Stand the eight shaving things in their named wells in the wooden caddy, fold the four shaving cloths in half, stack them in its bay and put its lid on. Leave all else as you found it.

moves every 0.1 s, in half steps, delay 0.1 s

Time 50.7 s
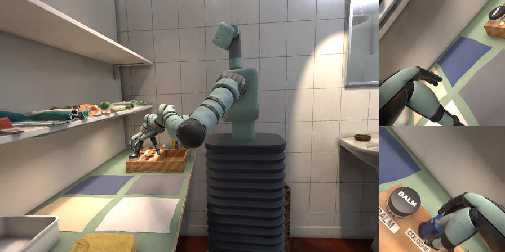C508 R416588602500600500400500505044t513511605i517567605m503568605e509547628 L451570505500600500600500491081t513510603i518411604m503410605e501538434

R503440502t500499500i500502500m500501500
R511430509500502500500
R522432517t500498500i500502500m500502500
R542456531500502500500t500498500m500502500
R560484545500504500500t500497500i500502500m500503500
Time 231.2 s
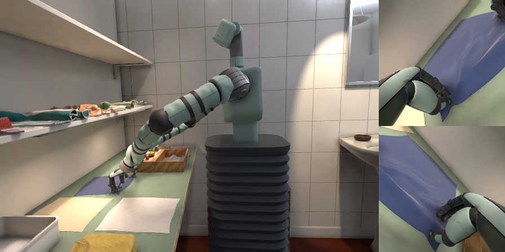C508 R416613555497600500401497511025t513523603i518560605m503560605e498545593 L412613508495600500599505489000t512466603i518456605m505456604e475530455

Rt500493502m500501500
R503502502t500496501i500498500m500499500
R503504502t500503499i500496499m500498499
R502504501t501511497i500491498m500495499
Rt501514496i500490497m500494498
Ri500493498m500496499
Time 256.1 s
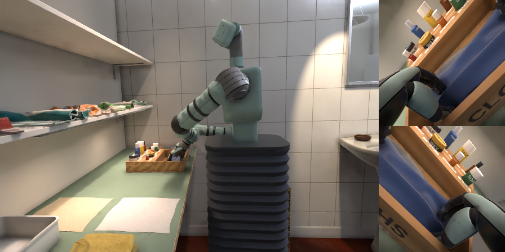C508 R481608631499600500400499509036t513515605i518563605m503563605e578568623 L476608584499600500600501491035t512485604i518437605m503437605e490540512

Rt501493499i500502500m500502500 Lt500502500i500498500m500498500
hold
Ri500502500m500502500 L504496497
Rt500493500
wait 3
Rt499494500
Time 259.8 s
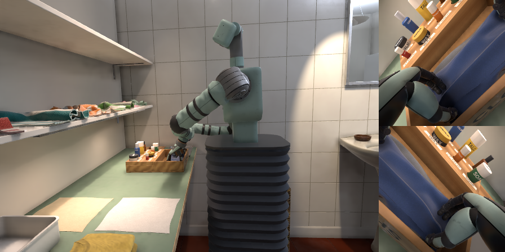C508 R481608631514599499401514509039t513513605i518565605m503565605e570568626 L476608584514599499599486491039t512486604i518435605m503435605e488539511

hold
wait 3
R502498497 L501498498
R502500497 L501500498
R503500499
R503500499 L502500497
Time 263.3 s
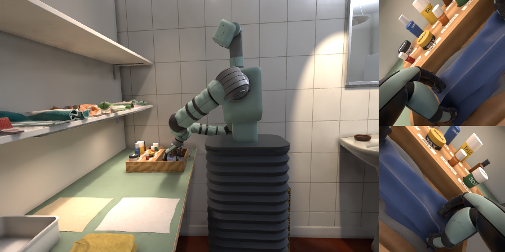C508 R475606632511599499401511509041t513513605i518566605m503569606e566568627 L470606585511599499599489491040t512486604i518433605m503433605e487538511

R501492498502500505500t500508499i500495500m500498499 L499494497502500505500t501489498i500508499m500504499
R503496499500500504500t500501500i500499500m500496500 L501496498502500505500t500499500i500504500m500504500
R503496499502500505500t500506500i500495500m500497500 L501496498502500505500t500493499i500505499m500503499
R504496497501500507500t500498500i500501500m500497500 L501496498499500506500t500503501i500499501m500500501
R502494497501500507500t500499500i500499500 L501496498499500506500t500498500i500501500m500501500
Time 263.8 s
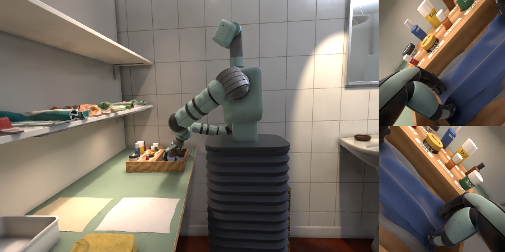C508 R475605632506600500401506509033t513517604i518562605m503565605e568568626 L470605585506600500599494491030t513480604i518439605m503437605e487538511

R501494498502500505500i500501500m500498500 L500496500502500505500t501490498i500507499m500504499
R501496498502500505500t500499500 L499496497502500505500t500500501i500503500m500504500
R501496498500500504500t500502500i500498500 L499496497502500505500t500497500i500502500m500502500
R503496499500500504500t500501500i500499500 L499496497502500505500t499505501i500498501
R503496499500500504500t500503500i500498500m500499500 L501496498500500504500i500500501m500502500
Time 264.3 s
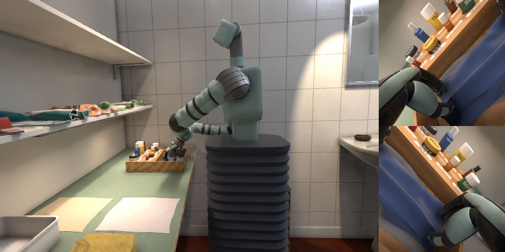C508 R475604632501600500400501509033t513517604i518562605m503562605e570568626 L469604585500600500600500491023t513477604i518442605m503440605e487538511

R502496497500500504500t500499500i500501500 L501496498t500502500m500501500
Rt500499500 L501496498501500503500t500501500i500501500m500502500
Rt500499500i500501500
R501498498502500501500
hold
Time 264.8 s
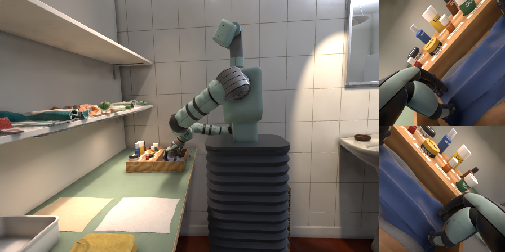C508 R475604632498600500400498509032t513517604i518561605m503562605e571568625 L469604585497600500600503491024t513479604i518442606m503442605e488538511

hold
L501498498
R503500499 L501500498
R503504499 L501504498
R502506497 L501506498
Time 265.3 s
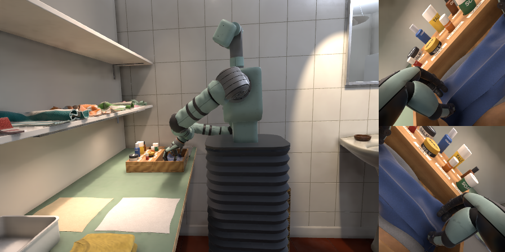C508 R475605632497600501400497509031t513517604i518561605m503561605e572568625 L469605585498600500600502491024t513479604i518443605m503442605e488538511

R502508497 L502508497
R501510498 L502510497
R501510498 L501510498
R501508498 L501508498
R501506498 L503506499
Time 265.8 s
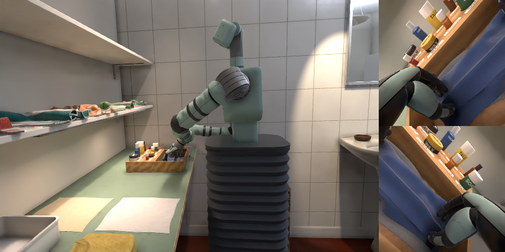C508 R475608632498600500400497509031t513517604i518561605m503561605e572569624 L469608585498600500600503491024t513479604i518443605m503442605e489539512

R502504497 L503504499
L502502497
R501500498 L502500497
hold
hold
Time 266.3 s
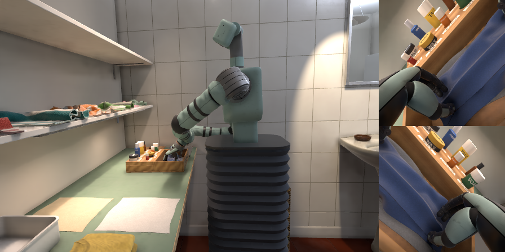C508 R475610632497600501400497509031t513518604i518561605m503561605e572569624 L469609585498600500600502491024t513479604i518442605m503442605e490540512

hold
L501500498
R501500498
hold
Rt500498500i500501500m500501500 L501500498t499503501i500498500m500498500
Rt500498501 L503502499
R504502497t500496501i500502500m500503501 L504500497t499505501i500496500m500497500
L504500497t500506500
Rt501494500i500502500m500504500 L504502497t500507500
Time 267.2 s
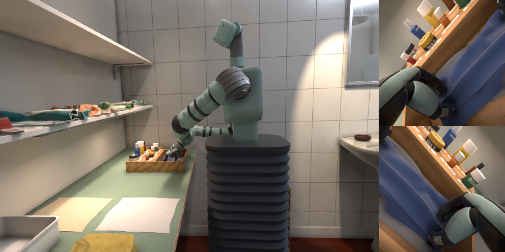C508 R475610632498600501400497509032t512518605i518563605m503562605e572569624 L469610585498600500600502491026t512479605i518440605m503440605e490540512

Rt501493500i500502500m500504500 L504500497t500509500i500496499m500497500
Rt501493500i500501500 L504500497
R504500497t501492500i500502500m501505500 L504500497t500509500i500495499m500496500
R505502498t501491500i500502500m501505500 L505500498t501508500i500497500m500495500
Rt501491500i500503500m501506500 Lt501509500i500498501m500494501
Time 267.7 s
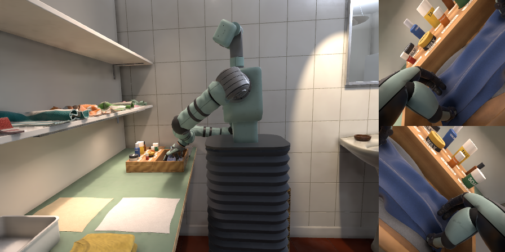C508 R475610632498600501400498509040t513513604i518565605m504566605e572569624 L470610585498600500600502491037t512486604i518435604m503437605e490540512

Rt500492500i500503500m500505501 L504500497t501508500i500498501m500493501
Ri500503500m500505501 L504500497m501493501
R501500498i500504500m500506501 Lt500501500i500497500m501492500
Rt500502500i500504500 L501502498t500497500
R501500498i500505500m499506501 L504502497t500498500i500496500m500493500
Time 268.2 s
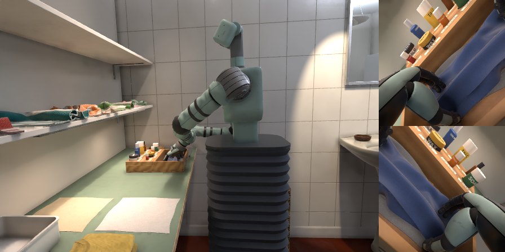C508 R476610632497600501400497509054t513504604i518569605m504571605e573569624 L471610585497600500600503491051t513494604i518431605m504430605e490541512

Ri500503500m499505501 Lm500494501
R501502498i500501500 Li500497500
Ri500499500
R499500497 L499502497
Li500500501m499498501
Rm500502501 Li500501500m499499501
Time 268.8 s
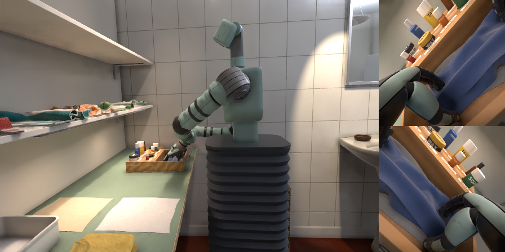C508 R476610631497600501400497509054t513506604i518572605m503573605e573569624 L471610585497600500600503491053t513492604i518427606m504427605e491541512

Li500501500
Lt500495500i500502500m500500501
Rm500501501 Lt500489500i500506500m500503500
Lt500485499i500508500m500504500
R500498500 L499500497t500490499
R500496500 L501498498t500496500m500504500
R501494498 L501494498500500500500m500504500
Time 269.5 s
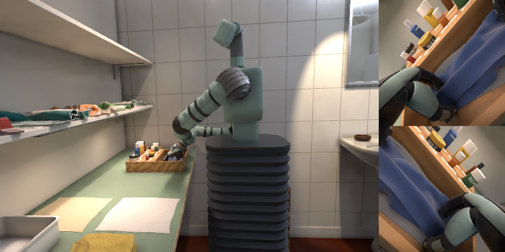C508 R476610632497600501400497509053t513506604i518572605m503573606e573569624 L471610585497600500600503491035t513480604i518433605m503430605e491541512

R499490497499500502500m500501500 L501490498t500501500
R499486497 L501484498499500502500t500501500i500502500m500503500
R501484498m500499499 L501482498t500505500i500501500m500502500
R501482498501500503500 L501482498501500503500t499511500i500494500m500496500
R500482500t499502500 L501482498t500508500i500496500m500498500
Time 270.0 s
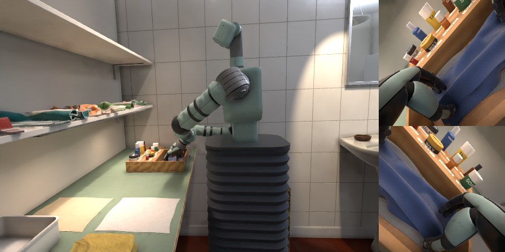C508 R476608632497600500400496509054t513506604i518572605m503573606e573569624 L471608585496600500600504491033t513481604i518436605m504435605e490541512

R500484500t499501500m500499500 L498482499t500506500i500496500m500497500
R498486499t500504500i500496500m500496500 L496486500t500498500i500503500m500504500
R495488497501500503500t500505500m500498500 L493490501t500492500i500505500m500502500
R495490497t500501500i500499500 L491494500t500499500i500501500m500500501
R495492497500500500500t500504500i500496500m500495500 L491494500t500496500i500504500m500504500
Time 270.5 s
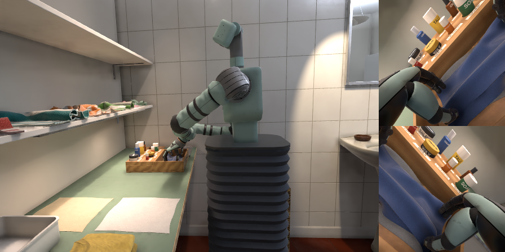C508 R475605632495600501401494509048t513509604i518569605m503570605e573568625 L469604585495600500599505491040t513487604i518434605m504434605e489539511

R495494497t500506500i500496500m500497500 L494494499t500495500i500505500m500503500
R497494498t500500501i500499500m500499500 L497496498501500503500t500501501i500501500m500501500
Rt500502500i500497500m500497500 Lt500498500i500503500m500504500
Rt501511498i500492499m500495499 L501496498500500500500t501489498i500508498m500505499
Rt500500499i500499500m500499500 Lt500499500i500501500m500501500
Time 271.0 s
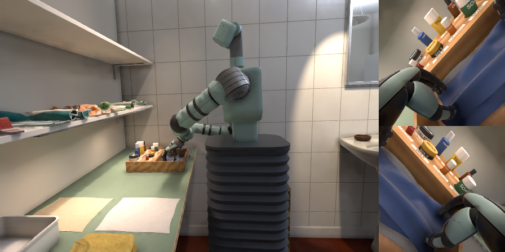C508 R473604632495600500401495509041t513513605i518566605m503566605e571568625 L468604586494600500599506491033t513483605i518439605m504437605e488539512

Rt499500500i500501500m500499500 Li500499500m500501500
Rt499496501i500503501 Lt499504501i500497501
R501498498i500501500
L501500498
R501500498 L501502498
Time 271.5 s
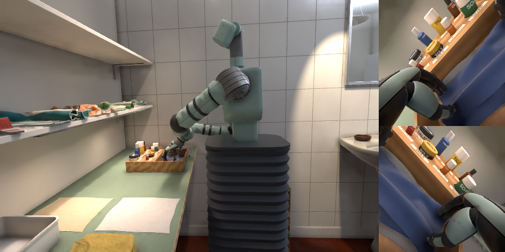C508 R473604632495600500401495509037t512515605i518565606m503564605e571568625 L468604586495600500599505491029t513482605i518440605m504440605e488539512

R501504498 L504504497
R502506497 L504506497
R504508497 L501508498
R503510499 L501508498
R501510498 L501510498
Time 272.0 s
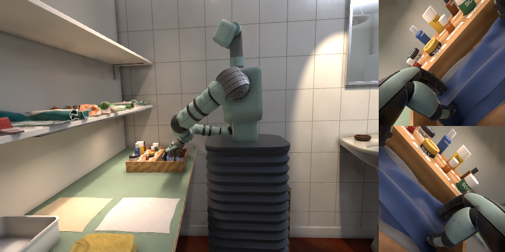C508 R473606632495600500401495509037t512515605i518564605m503564605e572569625 L467606586495600500599505491029t513482605i518440605m504440605e489540512

R501508498 L502510497
R501508498 L504508497
R502506497 L501506498
R502506497 L501506498
R501504498 L501504498
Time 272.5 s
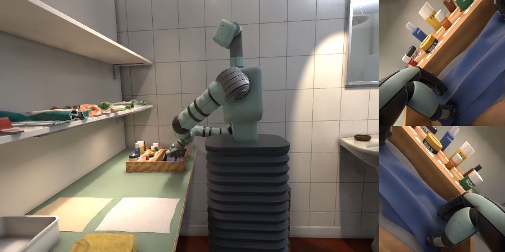C508 R473609632495600500401495509037t512515605i518564605m503564605e572569624 L468609586495600500599505491029t512482605i518440605m504440605e491541513

R501502498
Rt501499500 L501502498
hold
Lt501501500
R501502498 L499502497
Rt501498500
hold
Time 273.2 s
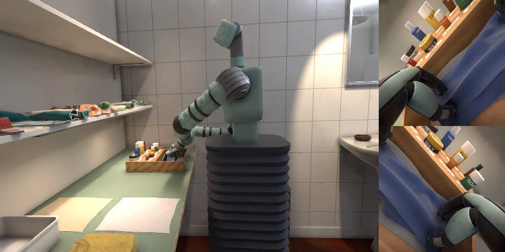C508 R473610632495600501401495509037t512515604i518564605m503564605e571569624 L468610586495600500599505491029t513481604i518440605m504440605e491541513

Rt502498500
L501504498
R501502498
R501504498
Rt502498501
hold
Rt502497501
L499504497
Lt501502501
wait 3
R501504498500500500500t503497501 L499504497500500500500
R501504498499500497500t503495501i500501500m500501500 Lt501503501i500498500m500499500
L501504498500500500500t501504501
Rt503493500i500502500m500502500 L504504497t501505501m500498500
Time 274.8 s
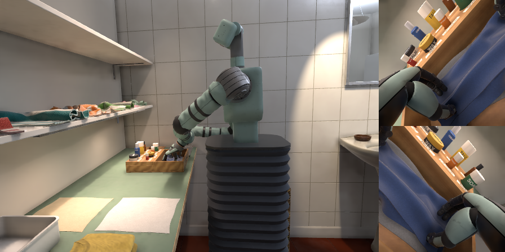C508 R473610632496600500400496509037t513515605i518565605m503565605e571569624 L468610586496600500599504491029t513481605i518439606m504439605e491541513

R504502497 L504506497500500500500t501506500i500498500m500498500
Rt503492500m500502500 L504504497i500499500m500499500
R505504498t502492500i500502500m500502500 L505504498t501510500i500497500m500497500
Rt501492500i500502500m500502500 L506504497i500499500m500498500
R506502497t501491500i500502500m500502500 L508504498t501512500i500497500m500495500
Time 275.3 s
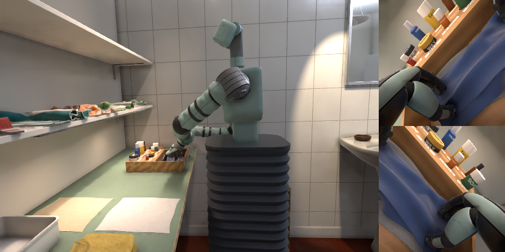C508 R474610632496600500400496509042t514512604i518566605m503566605e571569624 L468610586496600500600504491031t513482604i518437606m504438605e491541513

R506504497t500491500i500502500m500503500 Li500499500
R505504498t500491500i500502500m500503500 L506504497t501513500i500497500m500494500
R507504499t500491500i500502500m500504500 L506504497
Rt499491500i500502500m500504501 L506504497t500513500i500496500m500494500
R505504498i500502500m500502501 L508504498t500512500m500495500
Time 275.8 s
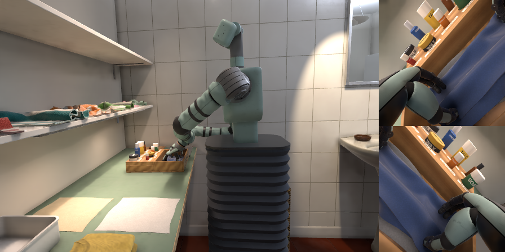C508 R474610631497600500400497509050t514507604i518569605m503570605e572569624 L469610585496600500600504491043t513489604i518434606m504432605e491541513

R505506498 L505506498
Rt499495500 Lt500506501i500501500
Rt499502500i500497500m500499499 Lt500491500i500507499m500503500
Rt500509500i500493500m500497499 Lt501478498i500514498m500508500
Rt500516499i499489499m500495499 Lt502467492i499520495m500512498
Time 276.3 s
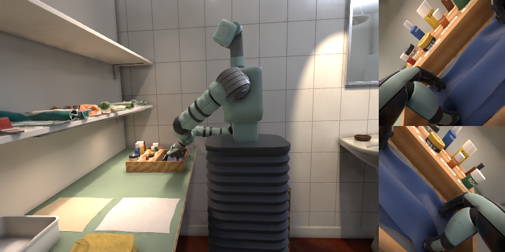C508 R475610631497600500400497509051t513506605i518568605m503570605e572569624 L470610586497600500600503491043t513490604i518437605m504431605e491541513

Rt500516499m500494500 Lt502471493i499515496m500511498
Rt500512499 Lt501486497i500508499m500508499
Rt500507499i500498500m500495500 Lt500500501i500501501m500506500
R498504499i500498501m500496500 Lt500504503i501500502m500504501
Rt500502500 Lt500504502
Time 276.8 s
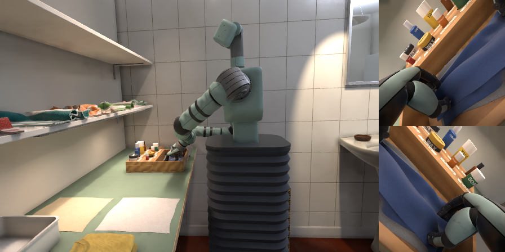C508 R475610631497600500400497509033t513517604i517560604m503564605e572569624 L470610585496600500599504491009t514467601i517450603m504442603e492542513

Rm500497500 Lt499505502i500499501m500502501
Li500500501m500502501
Rm500498500 L501502498t499505502i500499501
Lt499505502
Rt500501500 Lt499505502
R501502498 L502502497t499506502
R501500498t500500501 L502500497i500498500
L501500498
R501500498
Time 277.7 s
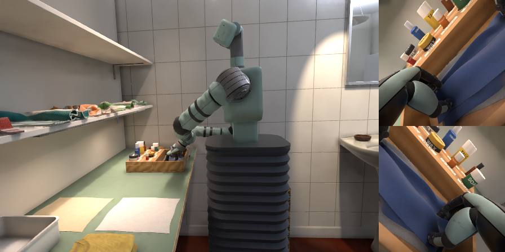C508 R475610631497600500400497509030t513517604i517558605m503561605e572569624 L470610585496600500599504491012t513471603i518449605m504444605e491542513

R501498498m500499500 L504500497
Rt500501500 Lt500505501
Rm500499500
Rm500499500
R501498498
L501500498
Rm500499500
hold
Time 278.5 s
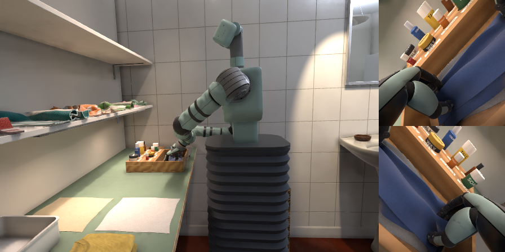C508 R475610631496600500400496509029t513517605i517558605m503559605e573569624 L470610586496600500599504491014t513473603i518448604m504445605e491542513

hold
Ri501499500
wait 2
Ri500501500m500501500 Lt500505501i500498501m500499500
Rt500496500i500507500m500506500 Lt500510502i500492502m500493501
Rt500490500i500513500m500512500 Lt500517502i500485501m500487501
Rt500488500i500514500m500513500 Lt500518501i500484500m500485500
Rt500488500 L502500497t500518500i500488499m500487499
Rt500490500 Lt500516499m500490499
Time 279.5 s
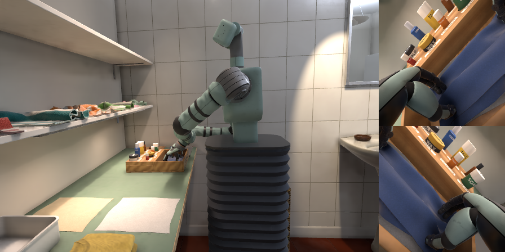C508 R475610631496600500400496509050t513509605i518571605m503572605e572569624 L470610586496600500600504491043t513486604i518431606m504431605e491542513

Lt500513500
Rt500494499 Lt500510500m500499500
Rt500494499i500502500m500502500 Lt500509500i500498500m500499501
hold
Rt500495500i500503500m500503500 Lt500506499i500497500m500497500
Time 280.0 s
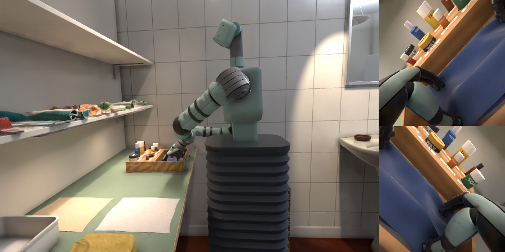C508 R475610631496600500400496509059t513502604i518573605m503573605e573569624 L470610586496600500600504491059t513499604i518428605m503426605e491542512

Lm500497500
Rt501496500i500503500m500503500 L501500498t500503500i500496500m500495500
R501498498m500503500 L501500498t500502500
Rt501499500 Li500497500m500495500
R501500498m500503500 Lt500501500m500495500
Rt500501501 Lt500499500
R501498498t500502501m500502501
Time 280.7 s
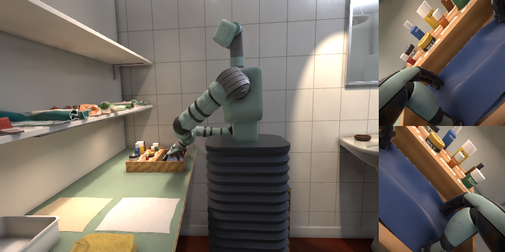C508 R475610631496600500400496509066t513498604i518577605m503577605e573569624 L470610586496600500599504491067t513502604i518423605m503422605e491542513

Lt500499500
Rt500505500i500498500m500499500 Lt500498501
Rt500513500i499492500m500495499 Lm500497501
Rt501523499i499486500m500492499 Lt500498501
Rt501523498i499486499m500491499 Lt500498500
Rt501514499m500492500 Lt500496500i500503500m500501500
Rt500507499i500493499m500491500 Lt500489501i500508501m500504500
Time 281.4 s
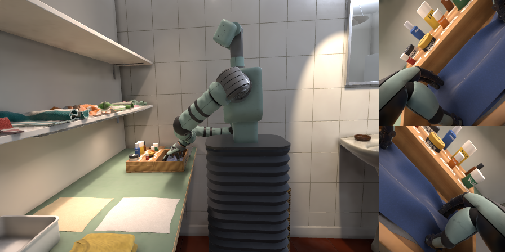C508 R475610631496600500400496509039t513516604i517565605m503571605e573569624 L470610586496600500600504491065t513500605i518423605m503421606e491542513

Rt499501500m500492500 Lt501481500i500513500m500507499
R501498498t499499500 Lt501485500i500509500
Rm500495500 Lt501492500i500504500
Rt500498500 Lt500495499i500503499m500506500
Lt500498499m500506500
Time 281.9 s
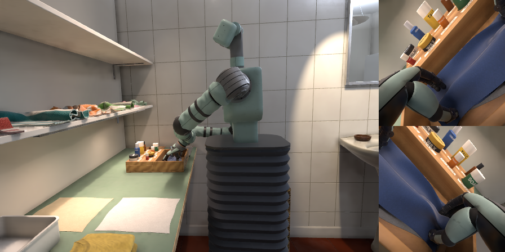C508 R475610631496600500400496509026t513521604i517558604m503561604e573569624 L470610586496600500600504491044t513487605i518434605m503427605e491542513

Rt500498501i501500501 Lt500499499
Lt500499500i500501500m500504500
hold
Ri500499500m500498500 Lt500499500
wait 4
R501494498m500499501 L502496497
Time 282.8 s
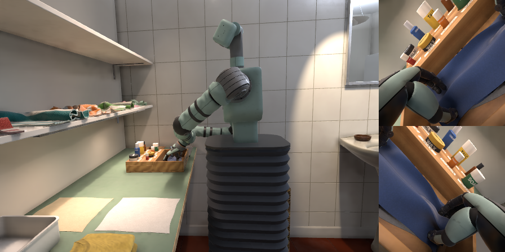C508 R475610631496600500400496509026t513519605i518558605m503558605e573569624 L470610586496600500600504491039t513487604i518437605m504434605e491542513

R501492498i500501500m500500501 L502494497t500501500i500498500m500500501
R501492498t499494500i500507500m500507500 L501494498t500506500i500492500m500494500
R501492498t499498500i500503500m500503500 L501494498t500503500i500495500m500498500
Rt500494500i500508500m500508500 Lt500507500i500491500m500493500
R501494498t500490500i500510500m500510500 Lt500510500i500489500m500490500
